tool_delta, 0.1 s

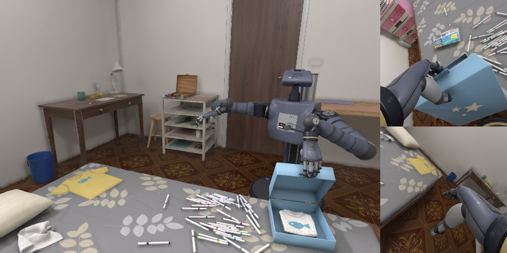R 103 445 1513, -20 98 4, -96 -21 17, 96, tips 15 -12 123, 21 106 124, 4 106 125, -13 107 122, -28 104 102. L 524 487 978, 5 97 24, 22 -24 95, 59, tips 16 -11 124, 22 -85 125, 5 -86 125, -13 -86 122, -27 -82 109. Base. Camera 791, 0 28 96, 100 0 0

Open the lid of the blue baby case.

R500500500 L519487500499499502485t499495500i499503500m500503500r500501500l499499500 B485500509
